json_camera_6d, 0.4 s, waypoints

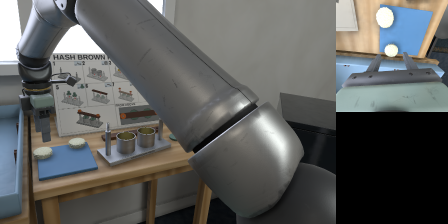R -356 58 711, -7 93 36, 63 32 -71, 62. Base. Camera 421, 8 -93 -36
{"arm": {"position": [-0.356, 0.058, 0.711], "rotation": [0.777, -0.170, 0.606, 0.625, 0.323, -0.711], "gripper": 0.062}, "base": [0.000, 0.000, 0.000]}

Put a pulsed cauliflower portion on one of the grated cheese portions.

{"arm": {"position": [-0.363, 0.075, 0.715], "rotation": [0.777, -0.168, 0.607, 0.625, 0.327, -0.709], "gripper": 0.062}, "base": [0.000, 0.000, 0.000]}
